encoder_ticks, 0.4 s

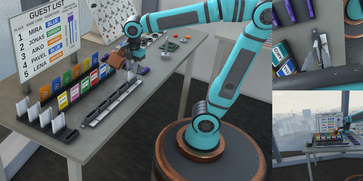R joints -16 -18 127 0 71 -70, 439 105 860, 0 0 -100, -100 9 0, 24. Camera -102 1331 1666, 32 -76 -57, -91 -42 6
1871,1841,3493,2049,2857,1256,24

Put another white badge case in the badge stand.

1870,1836,3475,2049,2880,1258,24
